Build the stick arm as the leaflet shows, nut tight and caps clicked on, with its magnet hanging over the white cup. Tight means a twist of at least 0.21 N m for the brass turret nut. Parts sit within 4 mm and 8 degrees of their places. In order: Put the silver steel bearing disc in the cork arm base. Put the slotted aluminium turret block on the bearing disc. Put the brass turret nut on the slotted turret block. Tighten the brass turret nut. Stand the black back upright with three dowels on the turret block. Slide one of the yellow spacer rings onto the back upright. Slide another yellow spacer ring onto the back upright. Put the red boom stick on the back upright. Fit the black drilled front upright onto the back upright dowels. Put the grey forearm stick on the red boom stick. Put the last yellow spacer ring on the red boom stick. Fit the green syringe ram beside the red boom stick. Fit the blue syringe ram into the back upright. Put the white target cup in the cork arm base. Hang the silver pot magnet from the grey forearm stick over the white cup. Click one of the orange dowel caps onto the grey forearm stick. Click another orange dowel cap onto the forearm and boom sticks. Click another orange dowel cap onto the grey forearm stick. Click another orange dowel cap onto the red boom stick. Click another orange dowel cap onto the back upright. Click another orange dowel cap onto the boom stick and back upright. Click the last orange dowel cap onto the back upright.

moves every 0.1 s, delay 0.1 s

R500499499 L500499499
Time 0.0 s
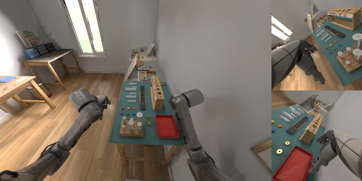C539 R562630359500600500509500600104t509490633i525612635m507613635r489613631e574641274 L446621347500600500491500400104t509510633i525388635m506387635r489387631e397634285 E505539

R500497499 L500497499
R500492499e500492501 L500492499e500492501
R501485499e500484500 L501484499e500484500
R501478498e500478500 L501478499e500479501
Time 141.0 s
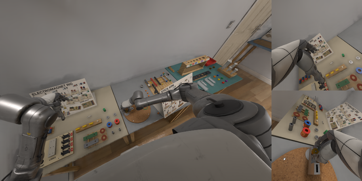C552 R474700345501600498401501512019t516533634i526569635m506568634r489545562e579619325 L397617311500600500540500408104t509510633i525388635m506387635r489387631e383630233 E476552

R499499498501555501500t500516495m501495498
R500499499502557500500t500517495m501494498r500502499
R500499499502558500500t500518495
R500499499501557499500t500518495e443532428
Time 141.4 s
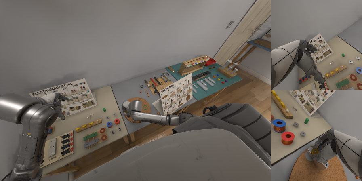C552 R475700346499600498433501574020t516532634i526569635m507568635r489546560e575639297 L397617312500600500540500409104t509510633i525388635m506387635r489387631e383630233 E476552

R500499499501542499500t500518495e456516460
R500499499502521499500t500517495
Rt500516495
Rt500516495m500495498
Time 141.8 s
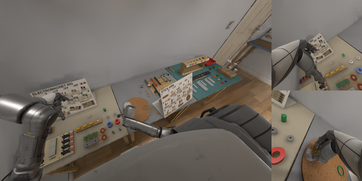C552 R475700346499600500476500597020t516532634i526569635m507568635r489547560e558648277 L397618312500600500540500409104t509510633i525388635m506387635r489387631e384630233 E476552

Rt500515495i498492498
R501499500500499500500t500507498i499496499m500498499
R501499500500497500500t500499500i500499500m500499500
R500499500500483500500i500501500m500501500
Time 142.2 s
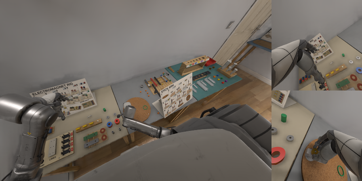C552 R475700346500600500475500597021t515532634i526569635m507568635r489547560e558648277 L397618312500600500540500409104t509510633i525388635m506387635r489387631e384630234 E476552

R500499500500462500500e540484542
R501499499500449501500t500500499i500502500m500501500
R502499499500445501500t500499500i500502500m500501500
R501499500499445501500t500497500i500504500m500504500
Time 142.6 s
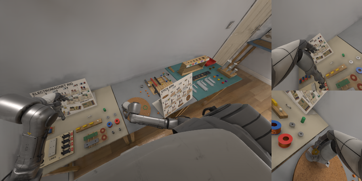C552 R474701346500600501427500568025t515529634i526571635m507570635r489547560e572642292 L397618312500600500540500408104t509510633i525388635m506387635r489387631e384631233 E476552

R501499499499445501500i500502500e514434596
R502498500498449501500
R503498501498456500500
R503498501498462500500r500499502e461430569
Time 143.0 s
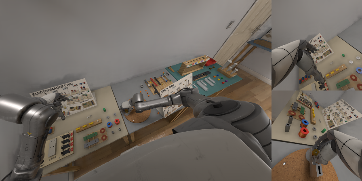C552 R474701345500600501400500497031t515526634i526573635m507573635r489547560e579618327 L397618312500600500540500409104t509510633i525388635m506387635r489387631e384630233 E476552

R503498502499465500500e454441553
R503497503499466499500r500498505e458462533
R501497500499467499500i500501500r500499506e468489513
R500497497499462499500m500501500r500499505e472508500
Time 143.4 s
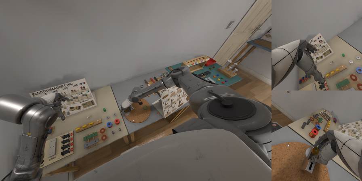C552 R475701346499600501414500448031t515527634i526574635m507574635r489545564e564595349 L397617311500600500540500409104t509510633i525388635m506387635r489387631e384630233 E476552

R500498497499454499500r500499504
R499498497499447499500t501504500i499497500m500497500r500498505
R498498498499445499500t501505500i500495500m500495500r500499504
R499499499499454498500t501505500e449501497
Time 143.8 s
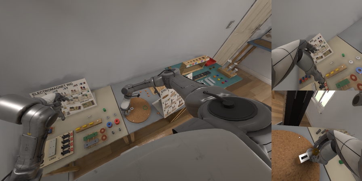C552 R475701345498600501467500406028t515528634i526573635m507573635r489543570e550598349 L397617311500600500540500409104t509510633i525388635m506387635r489387631e384631233 E476552

R500499499500474498500t500502500i500498500m500498500
R500499498500500499500t501512497i499496499m500495498r500500499
R501499498500529499500t502525491i498489496m500489495r500500497e523501501
R502499499500548499500t504533487i498485495m499486494
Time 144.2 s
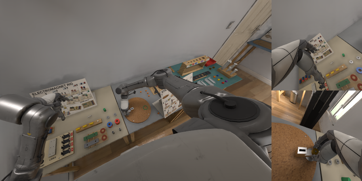C552 R475701345499600500489500401022t515531634i526569635m507569635r489544571e540599348 L397618311500600500540500409104t509510633i525388635m506387635r489387631e385630233 E476552

R503499499500555500500t503531488m499488495r500500497e550498500
R503499498500553501500t503530488m499487494r500500497
R502499498500546501500t503528489m500487495r500500497
R501499498499540501500t502526490m500488495r500500497e533504492
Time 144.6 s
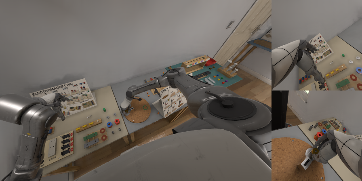C552 R475701346501600500423501436019t516533634i526569635m506569634r489544567e558597349 L397617311500600500540500409104t509510633i525388635m506387635r489387631e384631233 E476552

R500499497499538502500t502524491i498487496m500489496r500500497e539526475
R500499496500539502500t502523492i498488496m500490496r500501497
R500499497501540501500t501522493i498490497m500491497r500501497
R499499497501544501500t501521493i498491497m500492497
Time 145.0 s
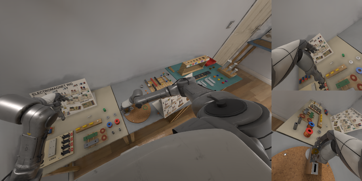C552 R475701345500600499400500495020t516532634i526568635m506568634r489544563e577613332 L397618311500600500540500408104t509510633i525388635m506387635r489387631e384631232 E476552

R499499497501551501500t501521493r500501498
R499499498501556501500t501520493i498492497m500493497
R500499499502557500500t501520494i498492498r500501499
R500499499502558499500t501521494r500501499
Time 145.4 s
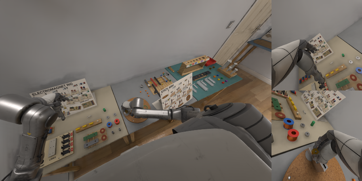C552 R475701345499600498419500558020t516532634i526569635m506568634r489545561e578634305 L397617311500600500540500409104t509510633i525388635m506387635r489387631e383631233 E476552

R500499499501558499500t501523493i499490497m500492497e443532430
R500499499501543499500t501523493e456516461
R500499499502520499500t501521493
Rt501520493m500492497
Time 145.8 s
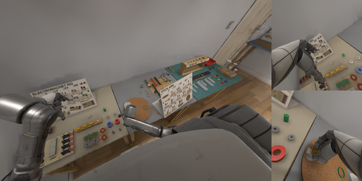C552 R475701346499600499475501597020t516532634i526568635m507568635r489546560e559648277 L397618312500600500540500408104t509510633i525388635m506387635r489387631e384630234 E476552

Rt501519494i498491498
Rt500518495i498492498m500494498
R500498500500499500500t500509498i499496499m500497499
R500499500500497500500t500499500i500500499m499500500
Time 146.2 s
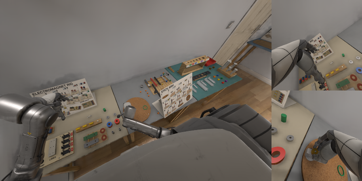C552 R475701346499600500475500597020t516532634i526569635m507568635r489546560e558648276 L397618312500600500540500409104t509510633i525388635m506387635r489387631e384631233 E476552

R500499500500483500500m500501500
R500499500500463500500i500501500e540484542
R501499500500449500500t500500499m500501500
R502499500500445501500t500499500i500502501m500501500
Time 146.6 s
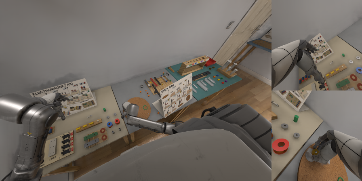C552 R475701346500600500442500581024t515530634i526570635m507570635r489546560e567645285 L397618312500600500540500408104t509510633i525388635m506387635r489387631e384631234 E476552

R501499499499445501500t500497500i500503500m500504500
R501499499499445501500t500497500m500503500e515435595
R502498500499450501500
R503498501498457501500
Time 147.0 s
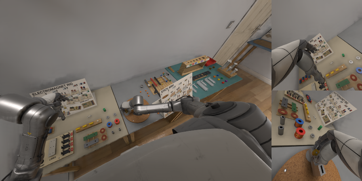C552 R474701345500600502401500514030t515526634i526573635m507573635r489546560e579625318 L397617312500600500540500409104t509510633i525388635m506387635r489387631e383630233 E476552

R503498500498461500500i500501500r500498504
R504498503499464499500t500501500r500499506e454439555
R504498504499467499500m500501500r500499506e458462533
R501497499499467499500r500499506e465485515
